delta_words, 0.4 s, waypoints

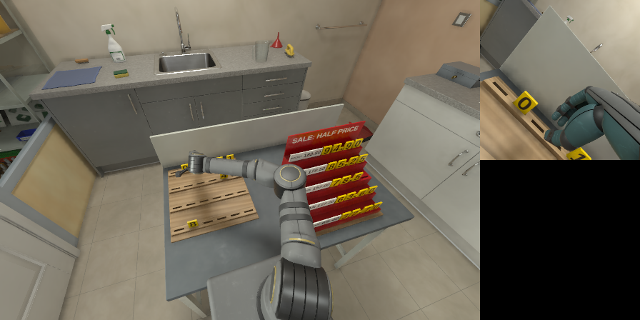R -202 639 592, -7 97 24, -28 -25 93, 17, tips 13 25 105, 17 54 106, 3 54 105. Base. Head -17 46. Camera 733, 0 72 70, 100 0 0

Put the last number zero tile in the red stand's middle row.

R left 66 down 21 away 31 tipaway 0 open 1t500500500i500500500 B500500500 E500500
